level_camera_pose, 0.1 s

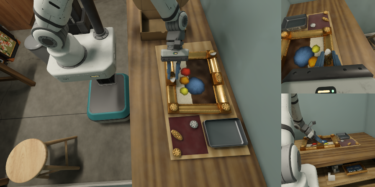R 119 543 307, -1 72 -70, -100 1 2, 25. Base. Camera 617, -5 92 38, 100 6 0
R530636327499572430400501502025 B500500500

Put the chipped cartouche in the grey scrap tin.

R534632321503572430400501496000
